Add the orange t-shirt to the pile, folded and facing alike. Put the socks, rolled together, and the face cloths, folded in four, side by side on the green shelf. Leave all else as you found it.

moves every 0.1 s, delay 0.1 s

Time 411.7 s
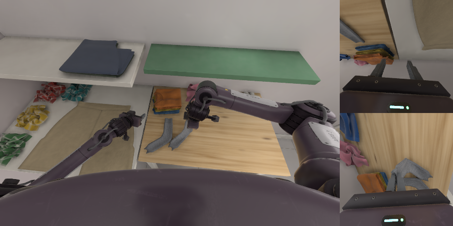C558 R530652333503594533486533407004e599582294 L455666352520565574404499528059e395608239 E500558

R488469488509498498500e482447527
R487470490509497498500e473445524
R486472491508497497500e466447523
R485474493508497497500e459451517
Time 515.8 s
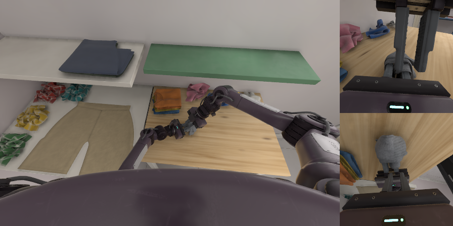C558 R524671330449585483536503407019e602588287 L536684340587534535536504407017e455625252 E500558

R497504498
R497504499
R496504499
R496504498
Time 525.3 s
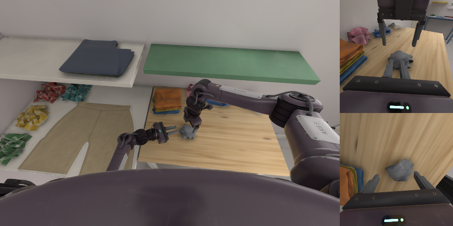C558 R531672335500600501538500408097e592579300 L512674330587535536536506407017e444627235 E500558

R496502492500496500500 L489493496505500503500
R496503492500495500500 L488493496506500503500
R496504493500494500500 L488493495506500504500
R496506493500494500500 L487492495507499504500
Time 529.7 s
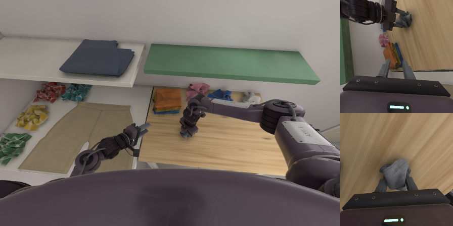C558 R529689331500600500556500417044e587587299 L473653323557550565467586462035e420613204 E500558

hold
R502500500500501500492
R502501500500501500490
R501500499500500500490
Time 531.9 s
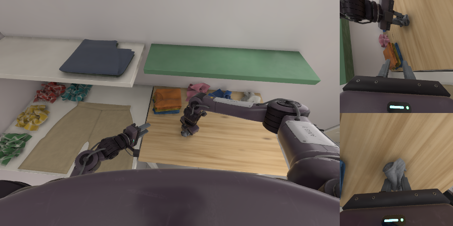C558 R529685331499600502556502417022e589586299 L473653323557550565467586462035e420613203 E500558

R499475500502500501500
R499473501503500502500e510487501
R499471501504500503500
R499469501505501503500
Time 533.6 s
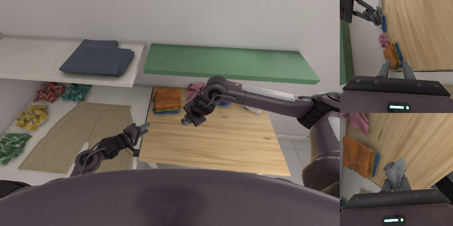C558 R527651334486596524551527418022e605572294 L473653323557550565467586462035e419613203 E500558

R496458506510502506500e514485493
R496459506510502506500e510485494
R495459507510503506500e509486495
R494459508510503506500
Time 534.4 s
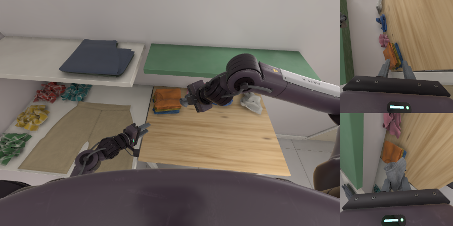C558 R522614342473581552537559428022e613562289 L473653323557550565467586462035e419613204 E500558

R490453516506503503500e493473512
R490455519507504503500e491467511
R489459521507504503500e489470510
R490466522506503503500e490482508
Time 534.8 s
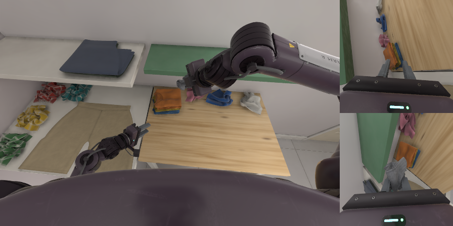C558 R518595350472573562530568433022e610551293 L473653323557550565467586462035e420613204 E500558

R492477523506503503500e491493507
R493487524505503502500e491498507
R494494525503503501500
R494498527501503500500
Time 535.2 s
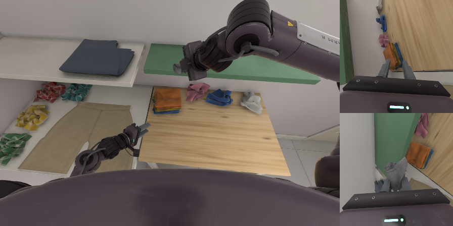C558 R515585361473568568525574437022e605545297 L473653323557550565467586462035e419613204 E500558

R495501528499503500500
R495501529499503500500
R496501530500502500500
R497502530500502500500
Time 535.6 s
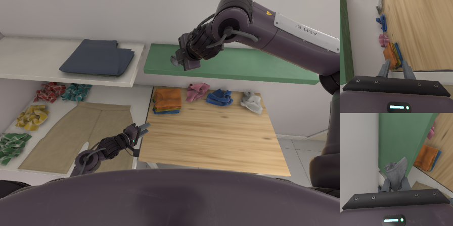C558 R512586374476569569522573435022e599545301 L473653323557550565467586462035e420613203 E500558

R498503530500502500500
R498503529500502500500
R498504527500502500500
R498504525500502500500
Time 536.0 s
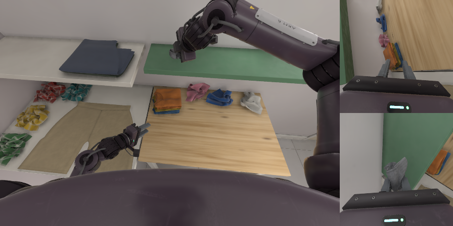C558 R511588388478569569520572434022e593546305 L473653323557550565467586462035e420613203 E500558

R499504523500502500500
R499504520
R500502511500501500500
hold
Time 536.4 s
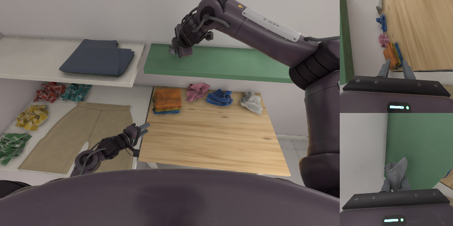C558 R510590398480570569519572433022e587547308 L473653323557550565467586462035e420613203 E500558

hold
R501499498
hold
hold
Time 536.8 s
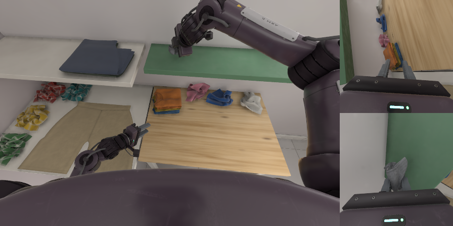C558 R510590398480570569519572433022e586547309 L473653323557550565467587462035e420613203 E500558

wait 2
R500500500
R499500502
R499501504
R499501504
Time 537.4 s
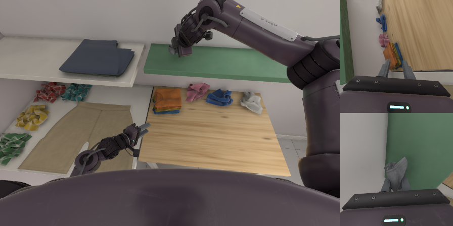C558 R510590399480570569519572433022e585547309 L473653323557550565467586462035e420613203 E500558

R499502503
R499502503
R499501503
R499501503
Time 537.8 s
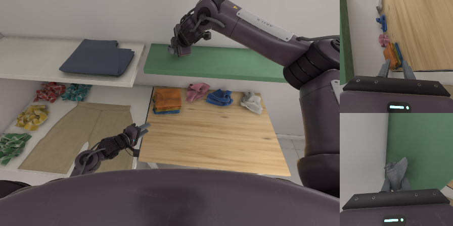C558 R510591401480570569519572433022e584548309 L473653323557550565467586462035e420613203 E500558

R499503503
R499503502
R500503502
R501504501
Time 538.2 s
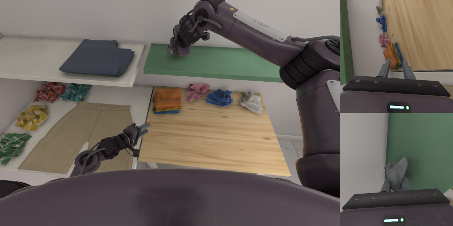C558 R509593403480570569519572433022e582548310 L473653323557550565467586462035e420613203 E500558

R501505500
R500505499
R500504498
R501504497
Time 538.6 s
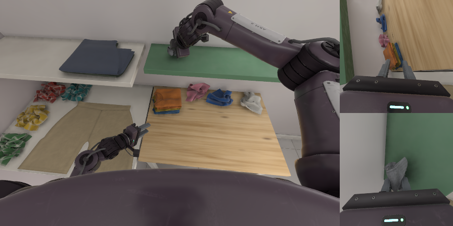C558 R509595404480570569519572433022e582550310 L473653323557550565467586462035e420613203 E500558

R502504496
R502503495
R502503495
R501503495
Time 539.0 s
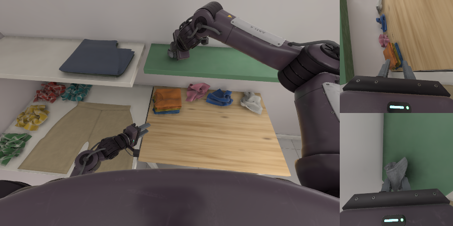C558 R509597403480570569519572433022e583551310 L473653323557550565467586462035e420613203 E500558

R501503495
R502503494
R502502494
R502501494
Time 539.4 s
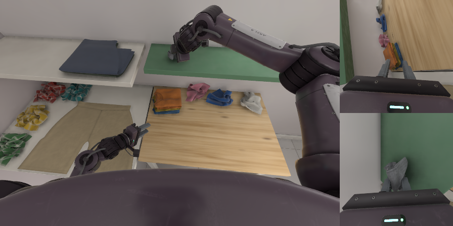C558 R509599401480570569519572433022e585552309 L473653323557550565467586462035e420613203 E500558

R502501493
R502502493
R502501494
R502500494
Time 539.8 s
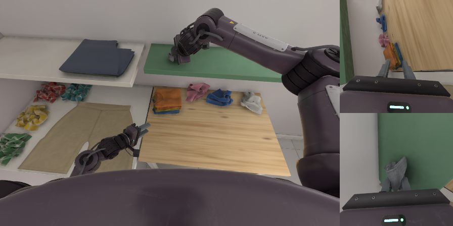C558 R510600399480570569519572433022e586552308 L473653323557550565467586462035e420613203 E500558

R502499495
hold
hold
hold
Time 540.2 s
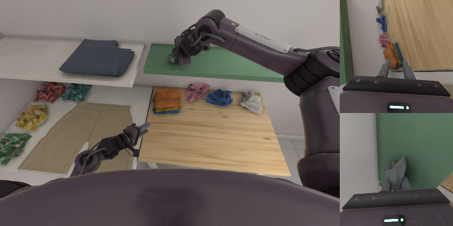C558 R511600397480570569519572433022e588552308 L473653323557550565467586462035e420613203 E500558

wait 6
R499497501500500499514
R499494503500500499528
R499492503
R500493502500500500540
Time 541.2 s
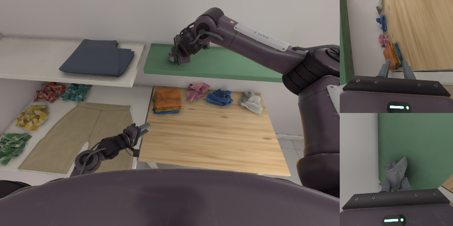C558 R510599398481570569519572433022e586552309 L473653323557550565467586462035e420613203 E500558

R501494499
R501494497501500501537
R502495494
R503496491500500500512
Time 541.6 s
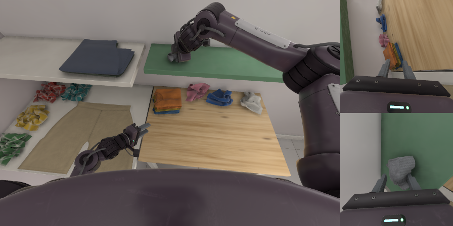C558 R510597399481569569519572433062e586551308 L473653323557550565467586462035e420613203 E500558

R504496489
R504495488
R504494486
R504493484
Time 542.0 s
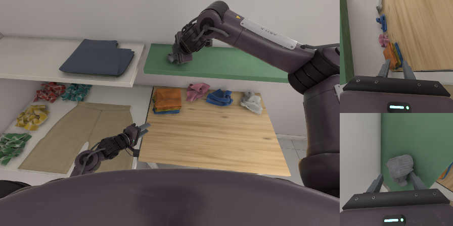C558 R511595395481569569519572433074e589550307 L473653323557550565467586462035e420613203 E500558

R505491482
R506487480
R507483477e510490495
R507481476
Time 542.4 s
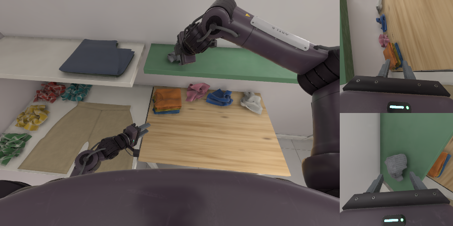C558 R513591387480569569519572433074e593549305 L473653323557550565467586462035e420613203 E500558

R506481478
R505484482
R503491489
hold
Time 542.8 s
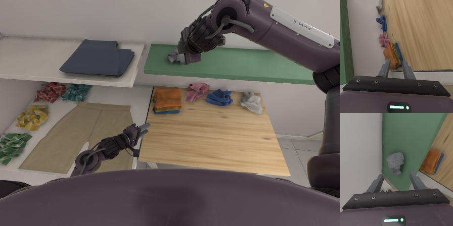C558 R516584379480569569519572433074e597546303 L473653323557550565467587462035e420613203 E500558

hold
R500499500501497498536
R500499501501494496500
R500499501501493494500
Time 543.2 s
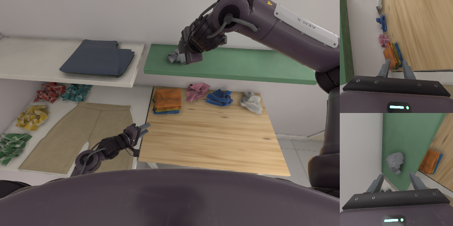C558 R516583378480569569521572434074e598545302 L473653323557550565467586462035e420613203 E500558

R500499501501492493500
R500499502502491493500
R500499502502490492500
R500499502502489492500
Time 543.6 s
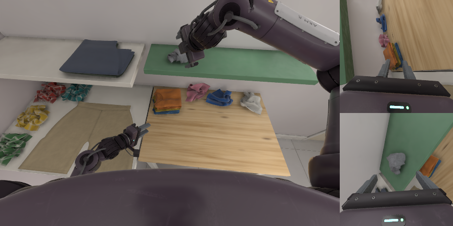C558 R516583379479570568536570439110e598545302 L473653323557550565467586462035e420613203 E500558

R499499503502488491500
R500498504502488490500
R499498503502487490500
R500499503503487490500
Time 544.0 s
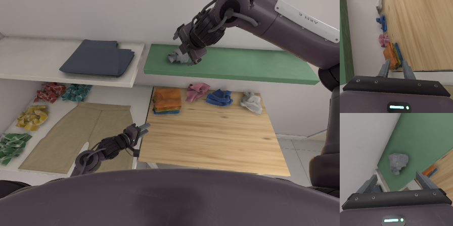C558 R516583381477572566556565449110e597543302 L473653323557550565467586462035e420613203 E500558

R500499503503486490500
R501499504502486489500
R500499504502486489500
R499499503503486489500
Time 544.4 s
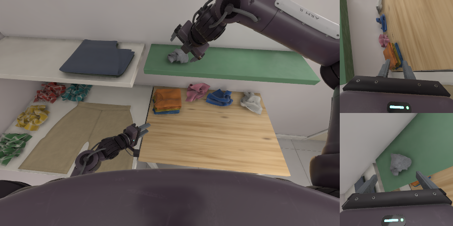C558 R516583383475573563575556465110e597542303 L473653323557550565467586462035e420613203 E500558

R499499503503486489500
R499498504503486489500e495492501
R500498504503486489500e494490501
R501499503502486489500
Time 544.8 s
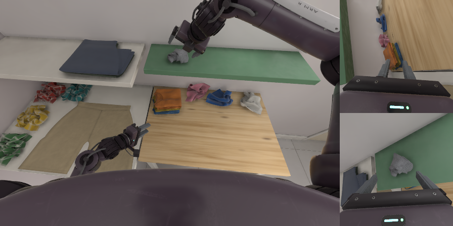C558 R515582386474575561589543485110e595539303 L473653323557550565467586462035e420613203 E500558

R500498503502486489500
R500499504502487490500
R500499504502487490500
R499499503502487490500
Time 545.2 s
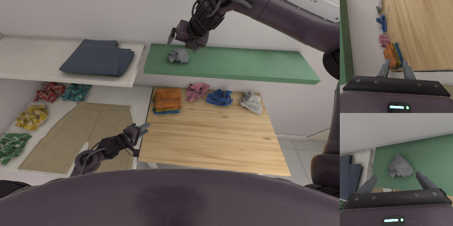C558 R515582388474578558596528506110e592535304 L473653323557550565467586462035e420613203 E500558

R500499502503488491500
R500499502503489492500
R500498503502490492500
R500499502501491493500
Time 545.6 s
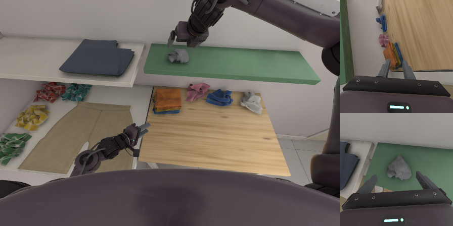C558 R515582390475579556596513525110e590533304 L473653323557550565467586462035e420613203 E500558

R500499502501492493500
R500499501502492494500
R500499500502494495500
R501499499501497497500
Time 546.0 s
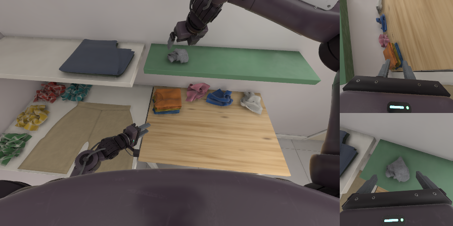C558 R515582391476581554592502538110e587531305 L473653323557550565467586462035e420613203 E500558

hold
R501499499
hold
hold
R500502499
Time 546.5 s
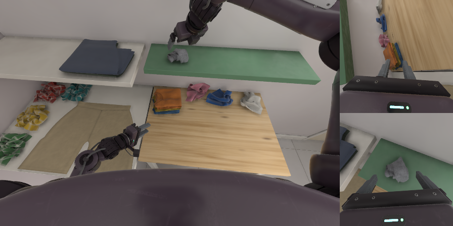C558 R515581391476581554591500541110e587530305 L473653323557550565467586462035e420613203 E500558

R500504500
R499505500
R499504500
R500504500
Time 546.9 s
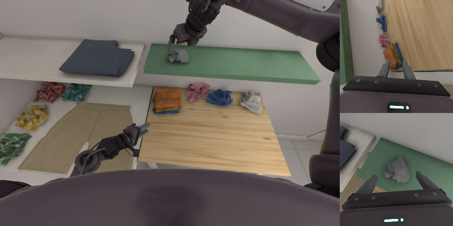C558 R514584392476581554591500541110e586531305 L473653323557550565467586462035e420613203 E500558

R500504501
R499504501
R499505500
R499505500
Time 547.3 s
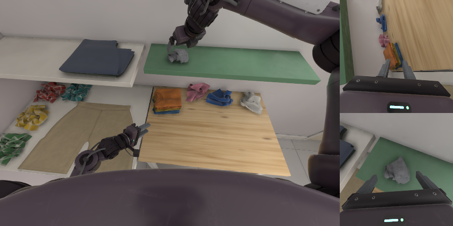C558 R514586393476581554591500541110e586532306 L473653323557550565467586462035e420613203 E500558

R500505500500500501500
R500504500
R500504500
R499504501
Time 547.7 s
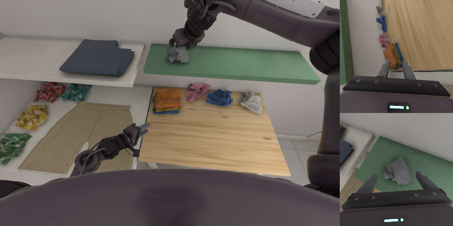C558 R514588393476581554591500541110e586534306 L473653323557550565467586462035e420613203 E500558

R499504501
R499504500
R500505500
R500505501
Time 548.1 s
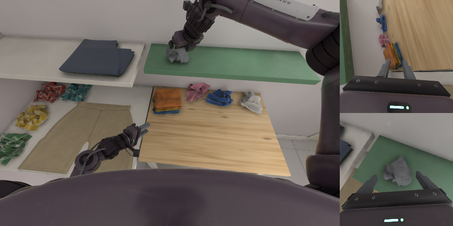C558 R513590394476581554591500541110e585535307 L473653323557550565467586462035e420613203 E500558

R500504501
R499504501
R499504501
R499504501
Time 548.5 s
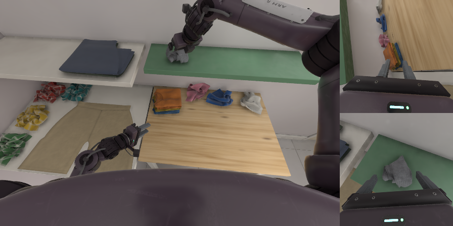C558 R513593395476581554591500541110e584536307 L473653323557550565467586462035e420613203 E500558

R500504500
R500504500
R499504501
R499504501
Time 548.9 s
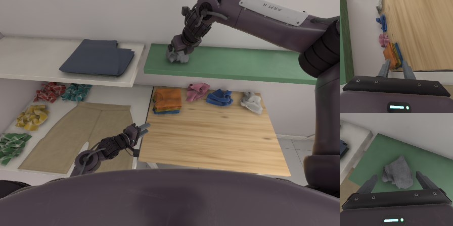C558 R512595396476581554591500541110e584537308 L473653323557550565467586462035e420613203 E500558

R499504501
R499504501
R500504501
R500504501
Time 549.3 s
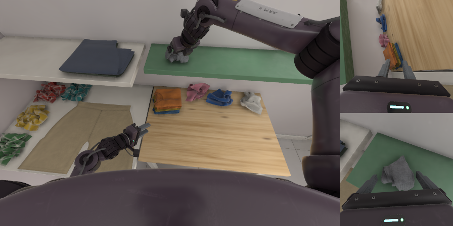C558 R512597397476581554591500541110e583538308 L473653323557550565467586462035e420613203 E500558

R500504501
R499504501
R499504501
R499505501
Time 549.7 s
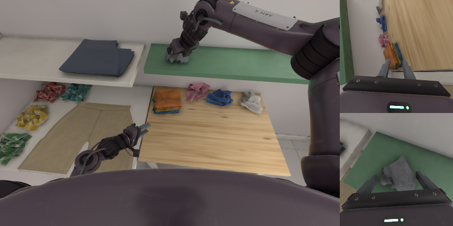C558 R511599398476581554591500540110e582539309 L473653323557550565467586462035e420613203 E500558

R500504501
R500504501
R499504501
R499503501
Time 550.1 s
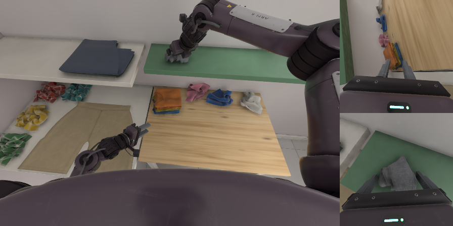C558 R511602399476581554591500541110e581540310 L473653323557550565467586462035e420613203 E500558

hold
hold
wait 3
R501498498
hold
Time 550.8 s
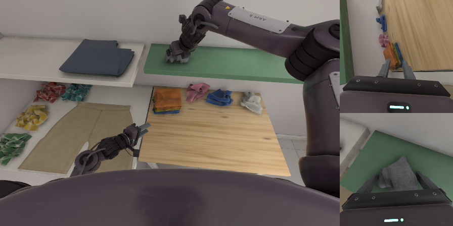C558 R510602400476581554591500541110e580541310 L473653323557550565467586462035e420613203 E500558

hold
hold
R501500499500500500494
hold
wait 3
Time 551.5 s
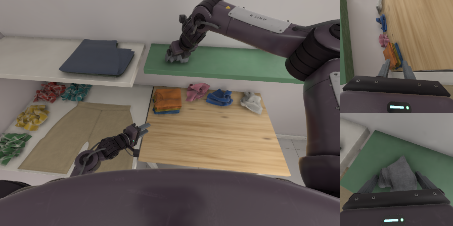C558 R511602400476581554591500541104e580541310 L473653323557550565467586462035e420613203 E500558

hold
R501499498500500500494
hold
R501498499500500500494
hold
